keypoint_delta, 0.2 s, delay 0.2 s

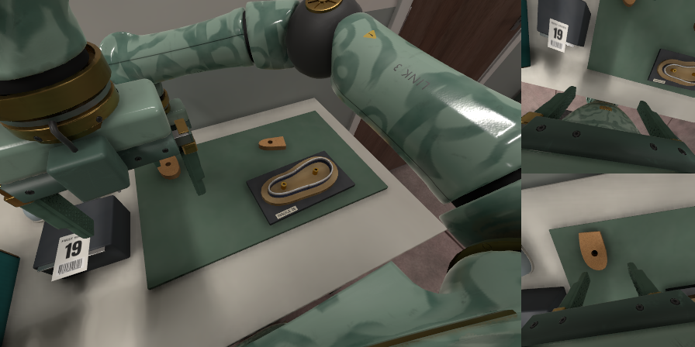R -201 378 350, 0 100 0, 88 0 48, 68. L -128 211 125, 0 100 0, 90 0 44, 110. Camera 453, 0 79 62, 100 0 0

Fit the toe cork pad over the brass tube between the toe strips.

R462526510498499503499500500 L500500500500500500500500500
